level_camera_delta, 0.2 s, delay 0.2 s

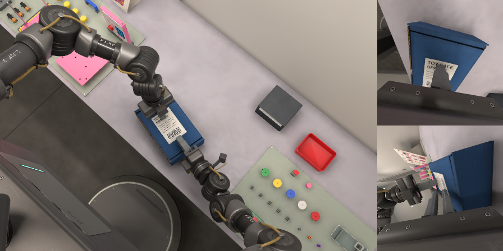R -37 1120 248, -54 33 78, 14 94 -30, 12. L -103 1134 343, 12 98 -17, 81 0 58, 0. Base. Camera 1222, -1 97 26, 100 1 0

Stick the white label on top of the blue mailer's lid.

R534441443482515514500 L520494473500500500501
